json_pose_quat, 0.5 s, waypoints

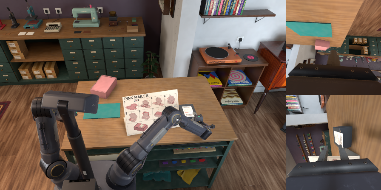R 473 -680 139, 95 1 -31, -31 0 -95, 34. L 534 202 186, 81 -5 -59, 6 100 0, 0. Base. Camera -539 -233 1249, 75 -5 -66, -6 -100 1
{"right": {"position": [0.473, -0.680, 0.139], "rotation": [0.418, -0.577, 0.569, -0.411], "gripper": 0.034}, "left": {"position": [0.534, 0.202, 0.186], "rotation": [0.452, 0.025, 0.891, -0.013], "gripper": 0.000}, "base": [0.000, 0.000, 0.000]}

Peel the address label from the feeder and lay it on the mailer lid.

{"right": {"position": [0.508, -0.677, 0.086], "rotation": [0.468, -0.538, 0.531, -0.458]}, "left": {"position": [0.534, 0.202, 0.185]}}
